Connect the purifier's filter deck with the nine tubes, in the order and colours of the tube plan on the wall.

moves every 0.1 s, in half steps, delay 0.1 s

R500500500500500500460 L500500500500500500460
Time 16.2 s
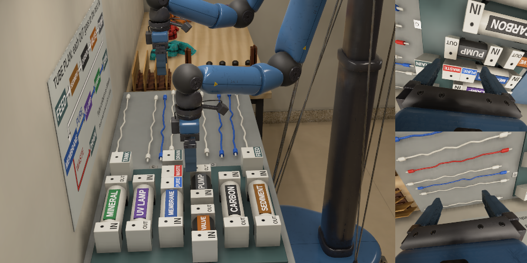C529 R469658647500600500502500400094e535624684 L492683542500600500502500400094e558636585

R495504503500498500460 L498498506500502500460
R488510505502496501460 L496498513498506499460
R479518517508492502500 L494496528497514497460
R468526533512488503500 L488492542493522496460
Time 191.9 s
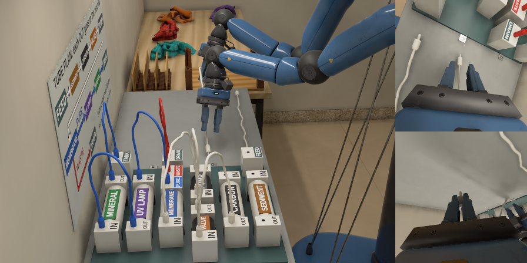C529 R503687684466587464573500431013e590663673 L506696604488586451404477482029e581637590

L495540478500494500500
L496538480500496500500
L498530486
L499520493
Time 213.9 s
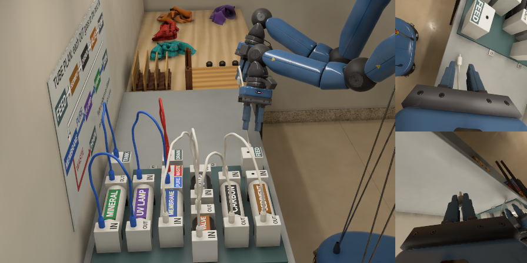C529 R536686684466587464572500431013e623665672 L539695604486587452404476485029e614643589

R503500499
hold
hold
hold
L499510493500498500500
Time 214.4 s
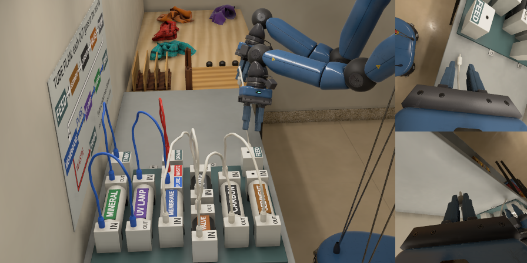C529 R537687683466587464572500431013e623665672 L539695604486587452404476485029e614643589

L497522488501496498500
L498534481501494498500
L495540478
L498538481502498501500
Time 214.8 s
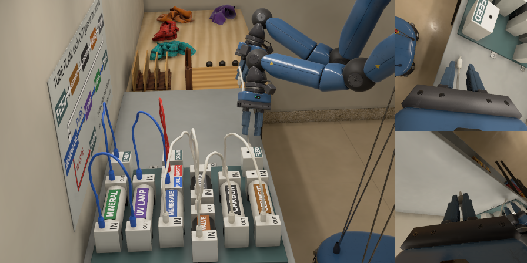C529 R537687684466587464572500431013e623665672 L538701601489587452404477482029e613643587

L499530488
L499520493
L498510495
L499504497
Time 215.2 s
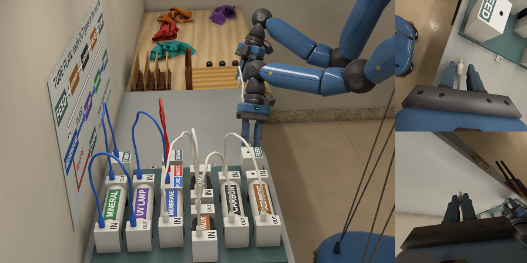C529 R537687683466587464572500431013e623665672 L538706598489587452405477481029e613644586

hold
L500500500500500500471
hold
hold
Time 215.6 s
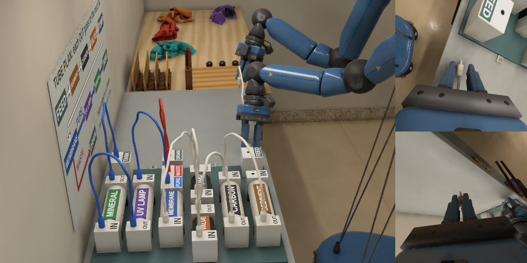C529 R537687683466587464572500431013e623665672 L538707598489587452405477481029e613644586

hold
hold
hold
R499500497 L502498501
R501498485 L502490501
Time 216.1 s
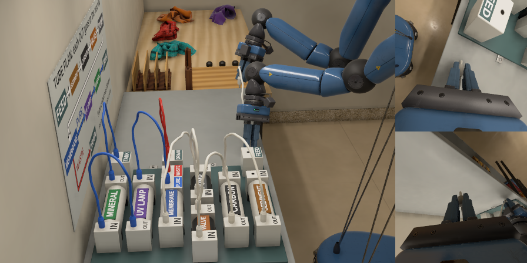C529 R537687683466587464572500431013e623665672 L538707598488587452405477481013e613644586

R499494469 L501480498
R498492444500498500500 L501464498505496498500
R498490420 L499452497512492499500
R501486405501498498500 L498450495520486500500
